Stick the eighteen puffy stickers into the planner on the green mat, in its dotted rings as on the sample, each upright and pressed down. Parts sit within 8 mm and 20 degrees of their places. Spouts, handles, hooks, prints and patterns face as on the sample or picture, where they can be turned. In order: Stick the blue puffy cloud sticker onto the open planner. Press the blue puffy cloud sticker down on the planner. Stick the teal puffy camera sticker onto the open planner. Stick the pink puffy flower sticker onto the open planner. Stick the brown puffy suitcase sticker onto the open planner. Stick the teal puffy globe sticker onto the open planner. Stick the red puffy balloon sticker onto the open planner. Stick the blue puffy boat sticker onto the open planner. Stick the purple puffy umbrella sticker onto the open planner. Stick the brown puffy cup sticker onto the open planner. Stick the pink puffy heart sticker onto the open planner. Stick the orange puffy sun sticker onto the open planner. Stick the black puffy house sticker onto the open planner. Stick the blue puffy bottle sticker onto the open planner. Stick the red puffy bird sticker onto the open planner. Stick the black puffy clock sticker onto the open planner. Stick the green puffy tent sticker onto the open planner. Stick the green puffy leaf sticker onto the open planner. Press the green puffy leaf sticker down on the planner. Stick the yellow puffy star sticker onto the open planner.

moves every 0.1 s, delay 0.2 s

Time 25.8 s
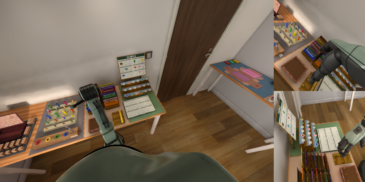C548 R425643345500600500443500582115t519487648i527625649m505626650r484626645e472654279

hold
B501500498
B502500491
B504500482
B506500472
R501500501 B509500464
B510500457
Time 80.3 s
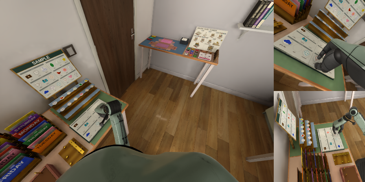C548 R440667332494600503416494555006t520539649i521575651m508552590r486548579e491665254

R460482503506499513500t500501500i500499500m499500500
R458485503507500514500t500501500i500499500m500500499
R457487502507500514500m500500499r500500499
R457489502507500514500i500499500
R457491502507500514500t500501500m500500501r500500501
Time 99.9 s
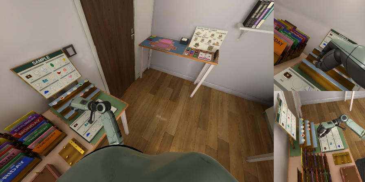C548 R392650335436576512427435523000t520542648i522569650m508552588r487549578e487664257

R505523465498502490500
R504520472498502491500
R503515480498502494500
R501508490499501497500
hold
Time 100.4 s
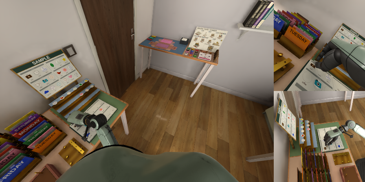C548 R395662315452587512418451529000t520542648i522569650m508552588r487549578e494666242

hold
hold
hold
R506504499498500493500
R513508499496500487500
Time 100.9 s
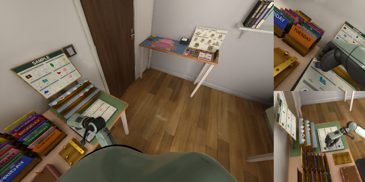C548 R396665313455588512417453531000t520542648i522569650m508552588r487549578e495666240

R514508499496500485500
R512507499496500484500
R510505499496500483500
R509504499496499483500
R505505499496499484500
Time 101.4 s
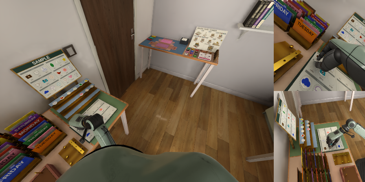C548 R402668312474596507409474533000t520542648i522569650m508552588r487549578e491666245

R501505500496500486500
R500504500497500491500
R501504500499500496500
hold
hold
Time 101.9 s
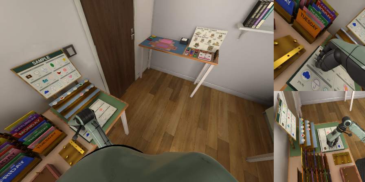C548 R405670312499600500406499533000t520543648i522569650m508552588r487549578e482664255

R503504499499500498500t500499500
R504504499499500497500t500497500i500502500m500500501r500500501
R504504499499500497500t500495500i500505500
R504504499t500495500i499505500m500500502r500500502
R504501498i499504500
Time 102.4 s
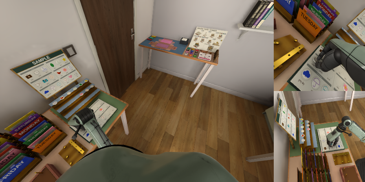C548 R406670311501600500406501533002t520541648i521571650m508552588r487549578e481664255

R505498497
R506498497500500499500
R505499497
R503502498i500499500
R501505500
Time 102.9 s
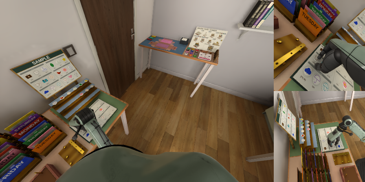C548 R409669310503600499406503534009t519537648i521577650m508552590r487549580e482664255

R500505500
R500507500
Ri500501500
R501507500
hold
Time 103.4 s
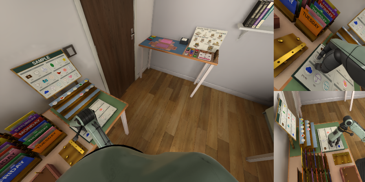C548 R409670310502600500406502534008t519536648i521575650m508552590r487549580e482664254

Ri500502501
R501505500499500499500t500501500
R501498500500499503500t500504501i500498501
R500490503501498508500t500504500i500497500
R498481514502498513500t500505500i501495500
R497477527503498515500t500502499i500498499m500500499
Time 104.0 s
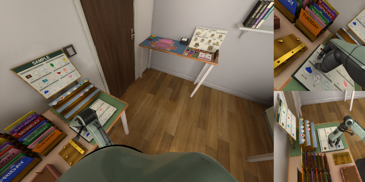C548 R409669310498600500405498533006t520538649i521575650m508552590r487549580e484664253

R496479536503498516500i500499500r500500499
R495483541503498516500t500502500i500498500m499500500r500499500
R495485543503498517500t500499500i500501500m500500499
R495487543503498517500t500500501i500500499r500500499
R495489543503498517500t500501500i500499500m500500501r500501500
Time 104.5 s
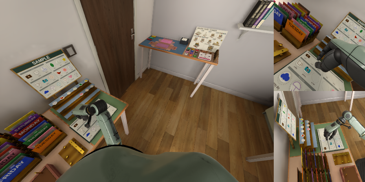C548 R406658327469595504409470528000t520542648i521570650m508552589r487548580e485664259

R494491543504498518500t500501500i500500501m500500501
R493493544504498518500m500500499r500500499
R492495544503498517500t500501500m501500500r500499500
R491496544503498517500i500498500m500499500
R490498543503499517500m500500499r500500499
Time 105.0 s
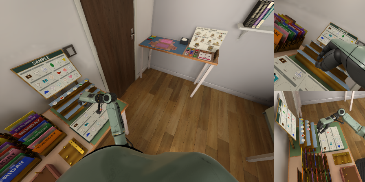C548 R401651352440580507423440521000t520542648i522571650m508553589r487549579e485660271

R489501539503499515500m499500500r500500501
R488504532503499513500r500500501
R488506525503499510500m500500501
R490507519502500506500
R494505510501500503500
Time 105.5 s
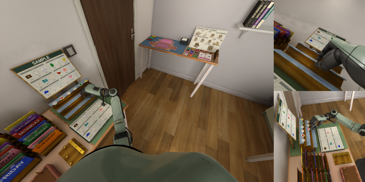C548 R394651373420559508442420515000t520543649i522569650m508552589r487548580e482653286

hold
hold
hold
R498500499
R496499499
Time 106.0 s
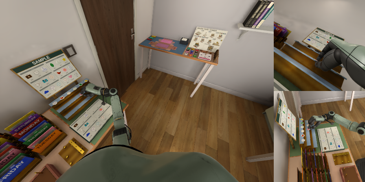C548 R392652377417556508446417514000t520543649i522569650m508552589r487548580e481650291

R496497500
R497494500
R498494500
R498494500
R499492500t500503500
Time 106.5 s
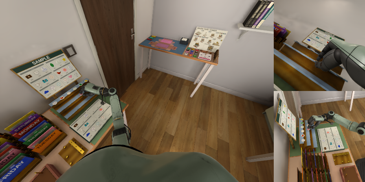C548 R391651377417556508445417514000t520542649i522569650m508552589r487548580e480650291

R501490499
R506488495500501498500t500507499
R513489491499502495500t500504499
R523491484498502493500
R530495479498502492500
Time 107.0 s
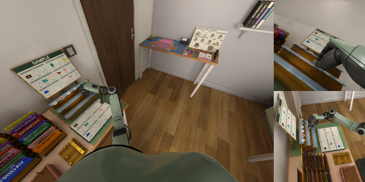C548 R392646375419558509444419515000t520545649i522569650m508552589r487548580e481651290

R534503476498503490500
R535509475498503489500t500499500
R536513475498503489500
R535516475498503489500t499498500
R533519476498502489500
